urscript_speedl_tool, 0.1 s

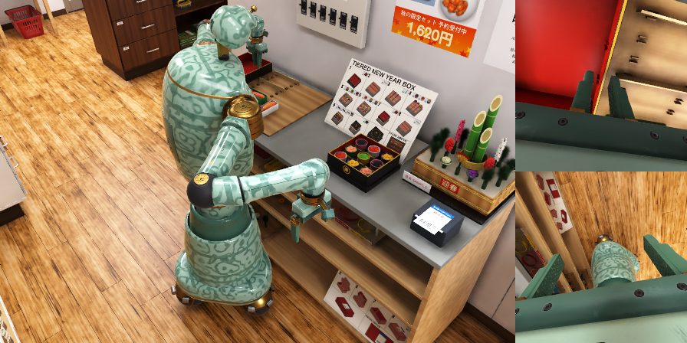R 121 954 865, 1 100 0, -77 1 -63, 110. L -39 1021 2073, 0 100 0, 68 0 -73, 22. Base. Camera 1112, -2 65 76, 100 4 0

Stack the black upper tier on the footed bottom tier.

speedl(in_tool([0.000, 0.000, 0.000, 0.00, 0.00, 0.00]), a=5) # right
rq_move(0) # right
speedl(in_tool([0.003, 0.003, 0.129, 0.00, 0.00, 0.00]), a=5) # left
rq_move(205) # left
set_base([0.000, 0.000, 0.00])
